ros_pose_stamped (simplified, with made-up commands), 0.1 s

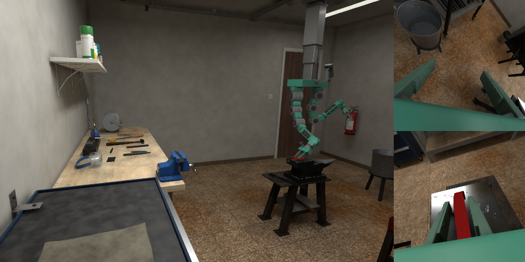R 341 -706 712, -26 -74 -62, -95 31 2, 36. L 325 484 991, 62 5 -78, 29 -94 17, 104. Base. Camera 1467 -2706 1372, -79 58 -19, 59 81 1
right_pose: {position: {x: 0.3414, y: -0.7059, z: 0.7124}, orientation: {x: 0.532, y: -0.728, z: 0.245, w: 0.357}}
right_gripper: {position: 0.0363}
left_pose: {position: {x: 0.3252, y: 0.4837, z: 0.9910}, orientation: {x: 0.929, y: 0.166, z: 0.328, w: 0.032}}
left_gripper: {position: 0.1040}
base: {forward: 0.0000, left: 0.0000, turn_left: 0.000}

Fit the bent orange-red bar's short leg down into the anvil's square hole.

right_pose: {position: {x: 0.3414, y: -0.7056, z: 0.7124}, orientation: {x: 0.532, y: -0.727, z: 0.246, w: 0.358}}
right_gripper: {position: 0.0382}
left_pose: {position: {x: 0.3253, y: 0.4838, z: 0.9912}, orientation: {x: 0.929, y: 0.166, z: 0.328, w: 0.032}}
base: {forward: -0.0001, left: 0.0000, turn_left: 0.000}
